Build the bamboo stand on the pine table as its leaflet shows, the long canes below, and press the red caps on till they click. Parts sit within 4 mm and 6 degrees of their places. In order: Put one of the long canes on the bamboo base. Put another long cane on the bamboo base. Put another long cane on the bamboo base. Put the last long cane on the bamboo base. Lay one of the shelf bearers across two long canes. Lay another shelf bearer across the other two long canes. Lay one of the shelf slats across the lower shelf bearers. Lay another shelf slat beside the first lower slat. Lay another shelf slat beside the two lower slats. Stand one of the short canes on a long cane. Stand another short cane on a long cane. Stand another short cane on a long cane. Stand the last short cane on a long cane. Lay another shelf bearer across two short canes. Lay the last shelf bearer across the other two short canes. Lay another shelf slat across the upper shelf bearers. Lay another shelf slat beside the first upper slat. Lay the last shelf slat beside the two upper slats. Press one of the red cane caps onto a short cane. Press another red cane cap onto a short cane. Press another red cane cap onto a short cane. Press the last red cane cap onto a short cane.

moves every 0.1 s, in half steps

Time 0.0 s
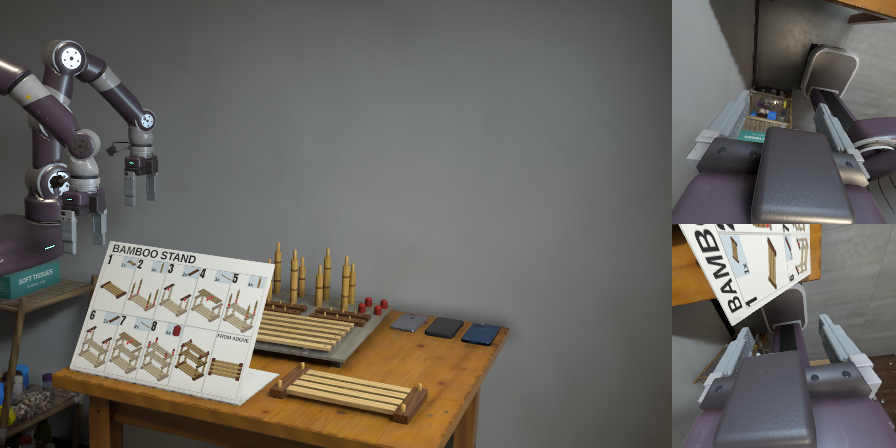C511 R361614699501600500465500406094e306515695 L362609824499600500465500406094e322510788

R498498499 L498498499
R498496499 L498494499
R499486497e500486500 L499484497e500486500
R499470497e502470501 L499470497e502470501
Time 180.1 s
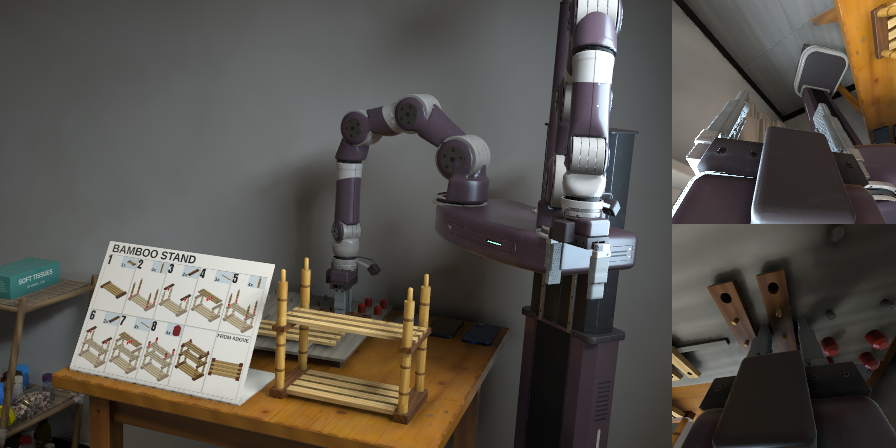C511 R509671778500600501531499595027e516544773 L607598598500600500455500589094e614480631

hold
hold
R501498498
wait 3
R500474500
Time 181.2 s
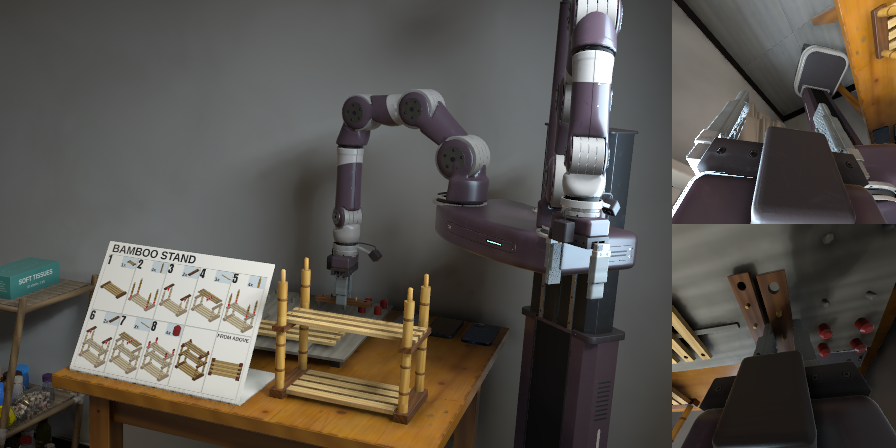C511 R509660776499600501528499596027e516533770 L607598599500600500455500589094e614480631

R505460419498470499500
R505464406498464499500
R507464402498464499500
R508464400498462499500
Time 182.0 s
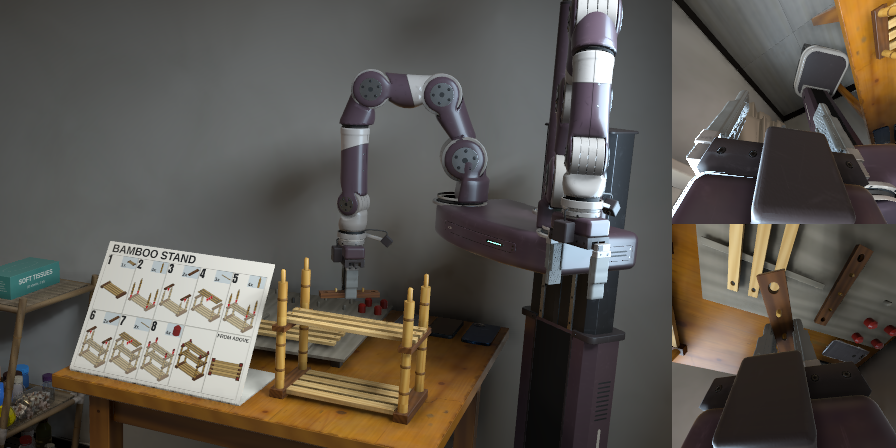C511 R511644736500600501476499597027e519518735 L607598598500600500455501589094e614480631

R503464401496462499500
R505464401496462499500
R504462403498464499500
R505464406498466499500
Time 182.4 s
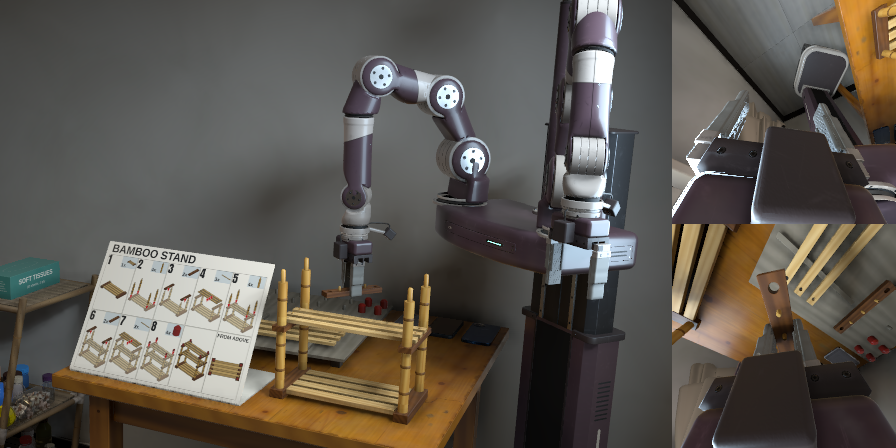C511 R512637715500600501450499587027e520510716 L607598598500600500455500589094e614480631

R506466410498466499500
R507468424498472499500
R508472439498478499500
R510476446498482499500
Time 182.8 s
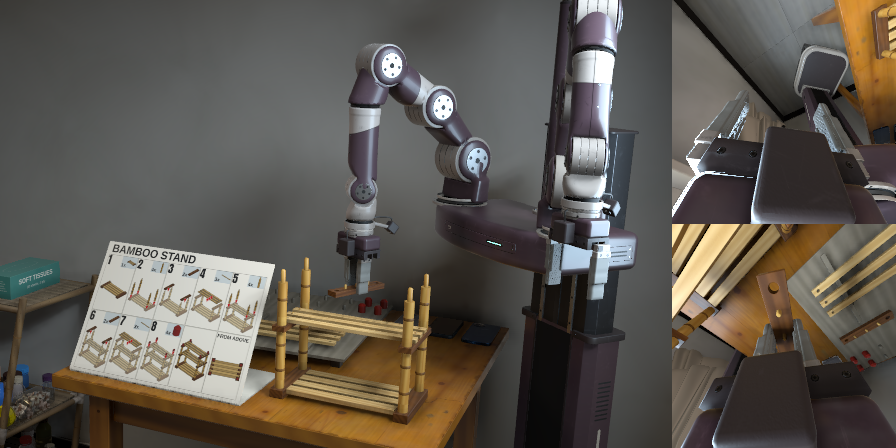C511 R514631698500600500433500575027e523504703 L607598598500600500455500589094e614480631

R511476449500482500500
R516468434500478500500
R523460415500474500500
R536456409500472500500
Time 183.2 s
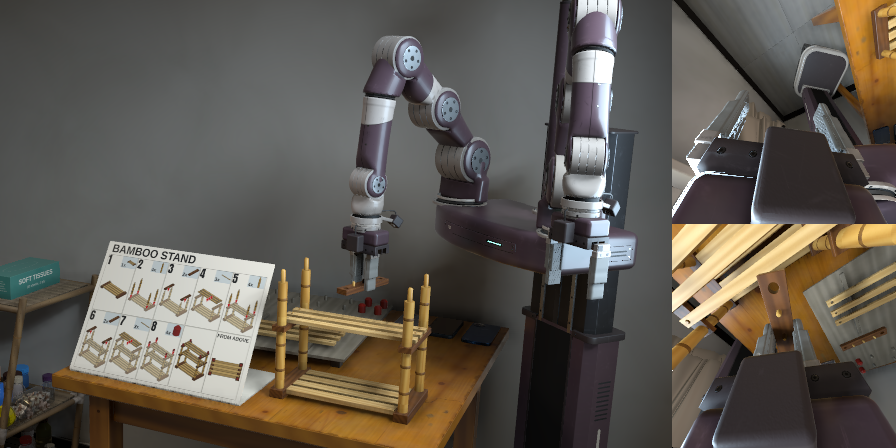C511 R518624684500600500422500563027e532500695 L607598598500600500455500589094e614480631

R543456409498472499500
R548456413499474497500
R549456416499478497500
R552456417499480497500
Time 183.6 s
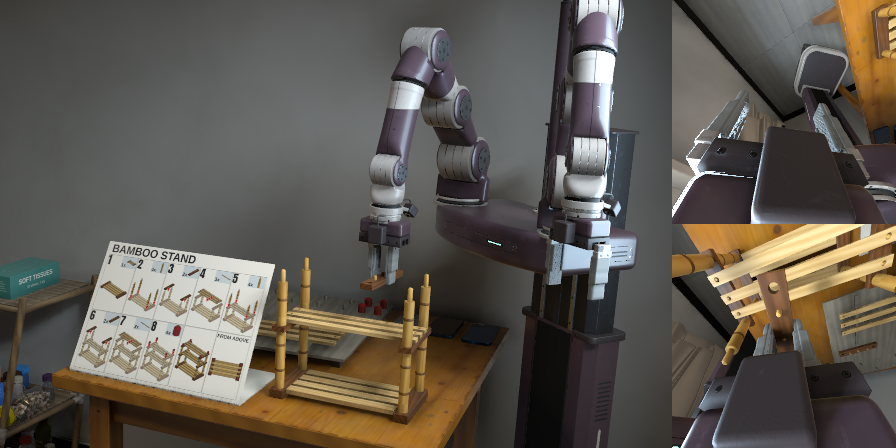C511 R526616667499600500413499549027e546495690 L607598598500600500455500589094e614480631

R556456420499480497500
R549464433498484499500
R538472450496488499500
R521484472497492497500
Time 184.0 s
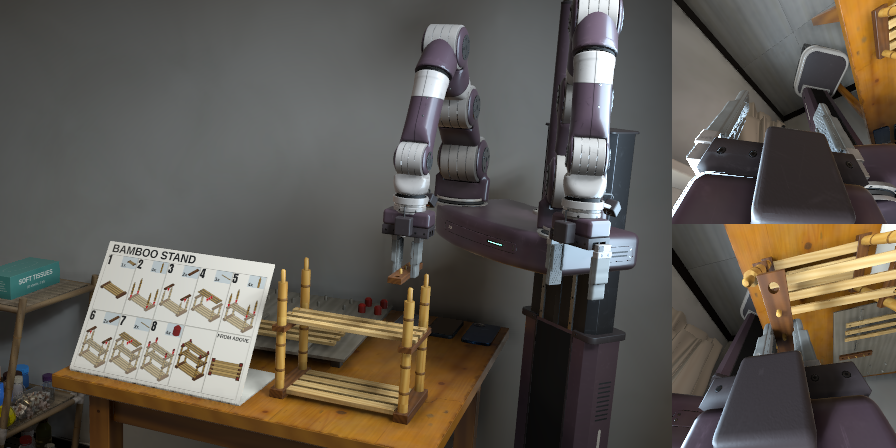C511 R537607650499600500407499536027e555494687 L607598598500600500455500589094e614480631

R507494492
hold
hold
hold
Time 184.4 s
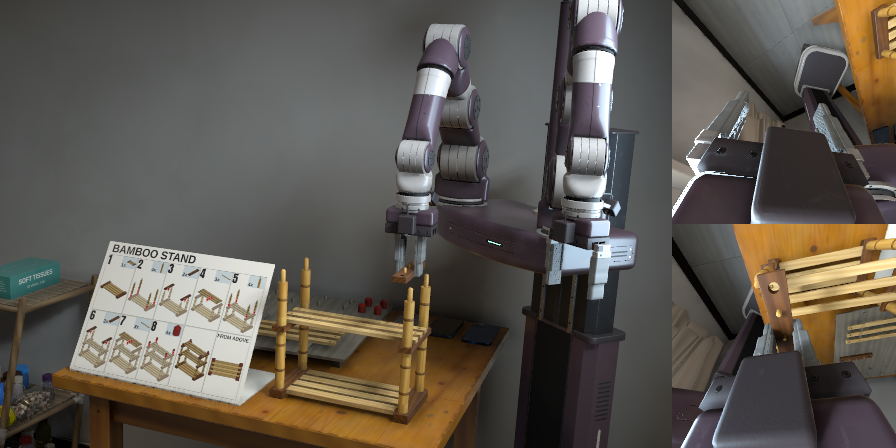C511 R538607648501600499406501535027e555494687 L607598598500600500455500589094e614480631

hold
hold
R500498504
hold
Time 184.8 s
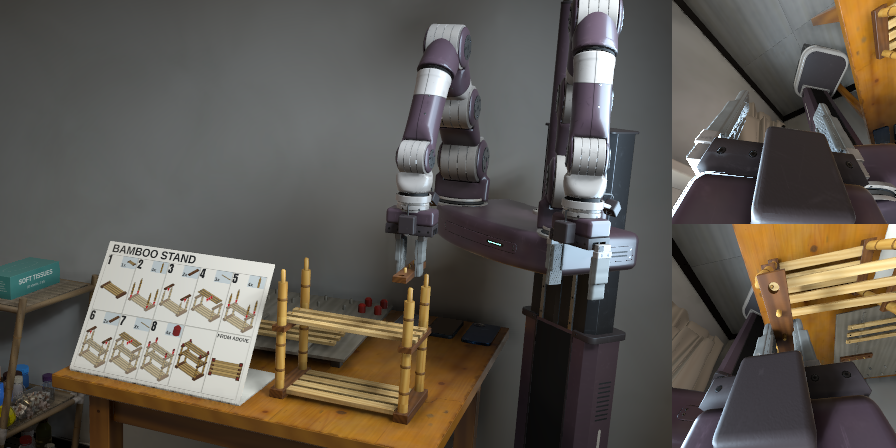C511 R538607648501600499406501535027e555494687 L607598598500600500455500589094e614480631

hold
hold
R514502497501500503500
R527504491501502503500
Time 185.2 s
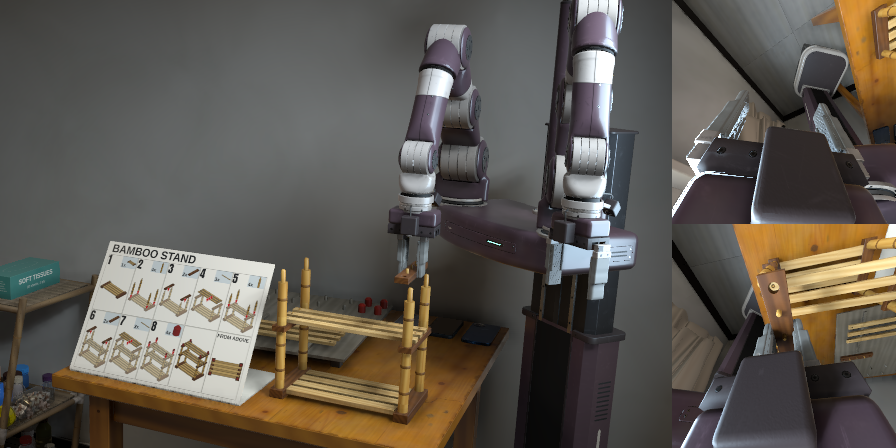C511 R540607648500600500406500535027e556494686 L607598598500600500455500589094e614480631

R525504490
R515504495
R506506500499500502500
R501508503
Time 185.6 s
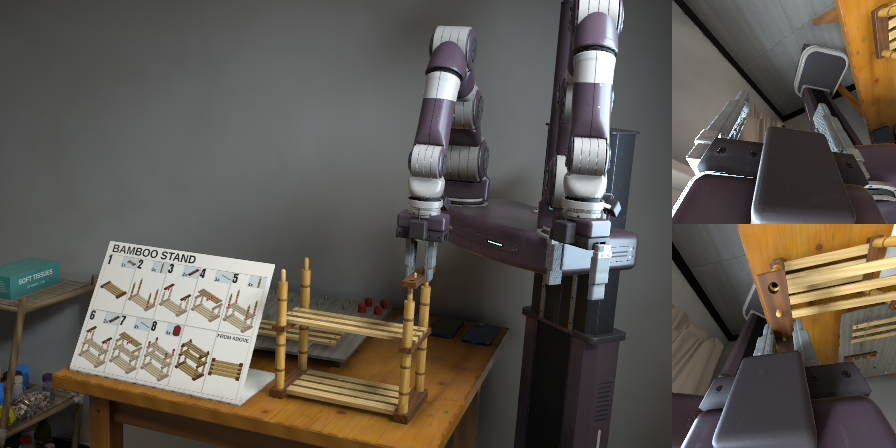C511 R543609646499600500407499536027e558495685 L607598598500600500455500589094e614480631

R499512502
R499514502
R501508503
R501502503
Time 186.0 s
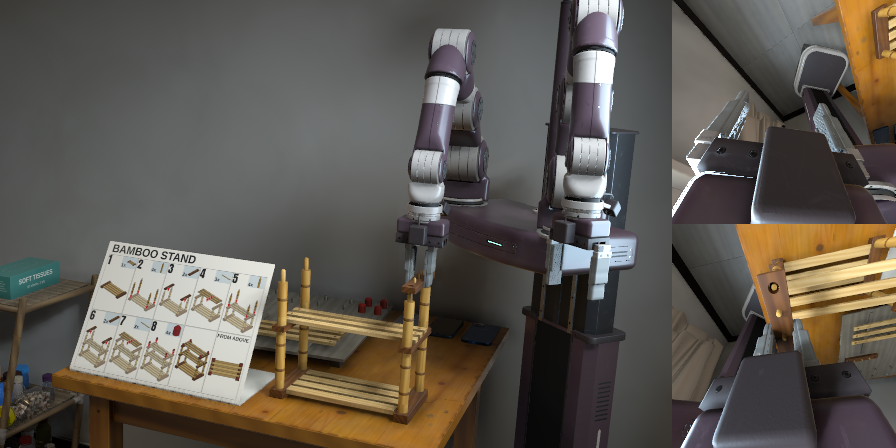C511 R543611646499600500407499536027e557496683 L607598598500600500455500589094e614480631

hold
hold
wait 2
R501508503499500497500
R501518503
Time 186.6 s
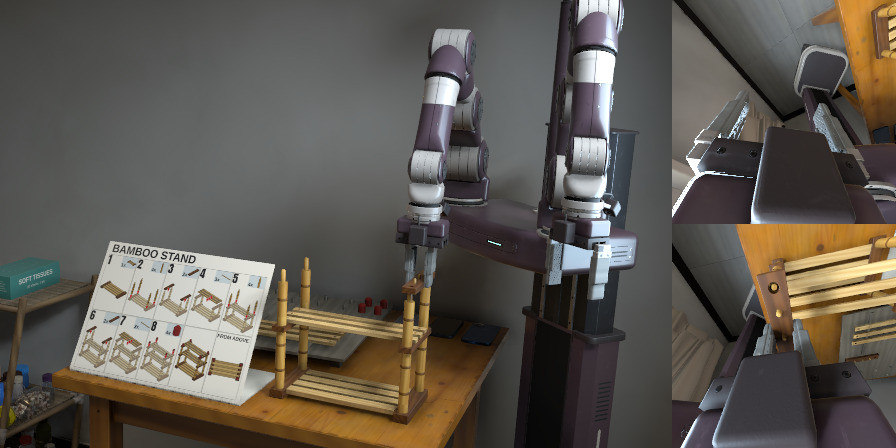C511 R543612646499600500407499536027e557497682 L607598598500600500455500589094e614480631

R499522502
R499520502
R499512502
hold
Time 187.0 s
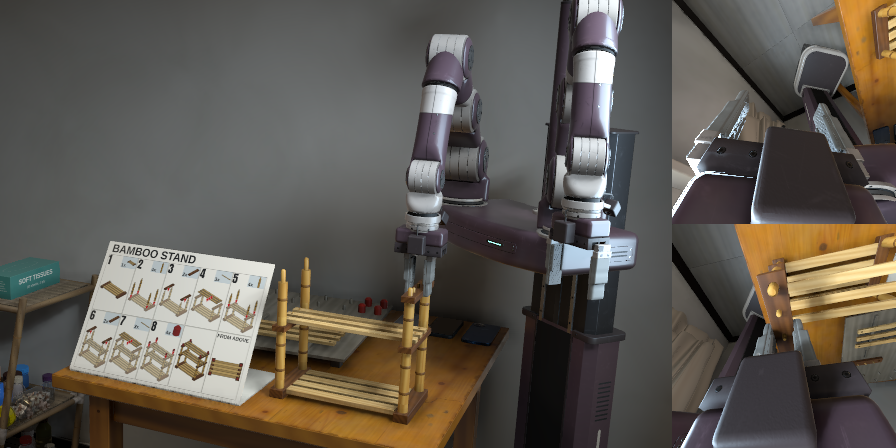C511 R543616646500600500407500536027e556499680 L607598598500600500455500589094e614480631

hold
R501502503500500500521
hold
hold
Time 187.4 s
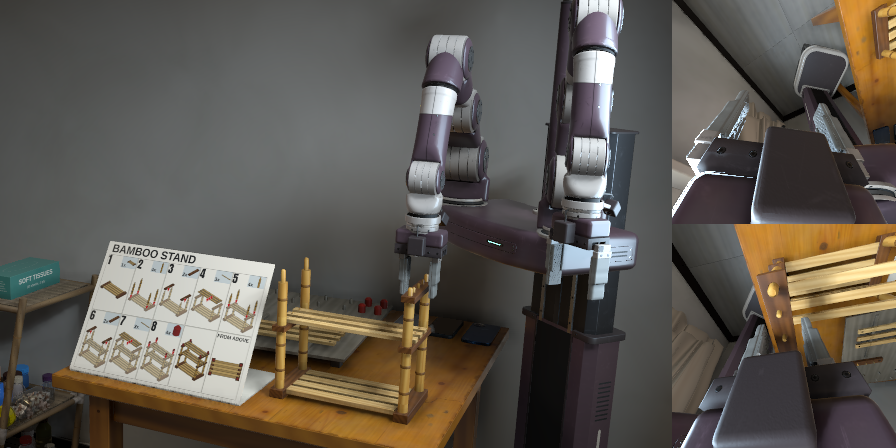C511 R543617646500600500407500536048e556499680 L607598598500600500455500589094e614480631

hold
R501484503
R499460502
R499440502
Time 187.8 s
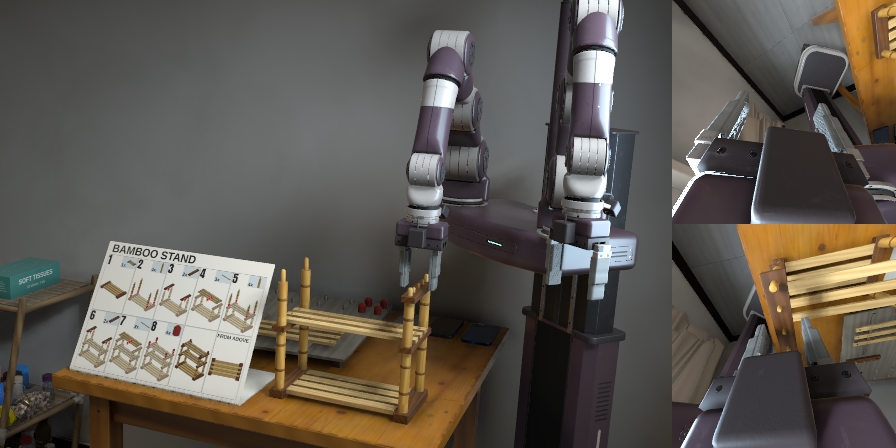C511 R543611646500600500407500536048e557497682 L607598598500600500455500589094e614480631

R500430504
R499440515500504500492
R492464533500512500500
R483494556500520500500
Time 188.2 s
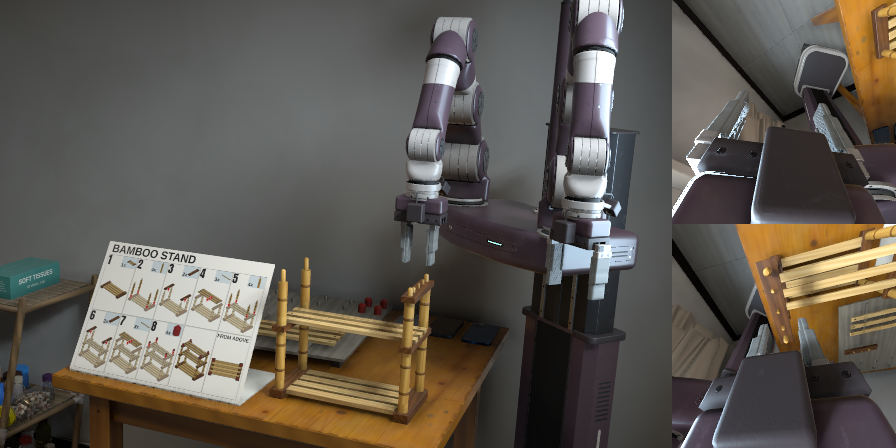C511 R542601651499600499409500541040e559490691 L607598598500600500455500589094e614480631

R476524576502526501500
R471540589502532501500
R469546593500534500500
R471546594500534500500
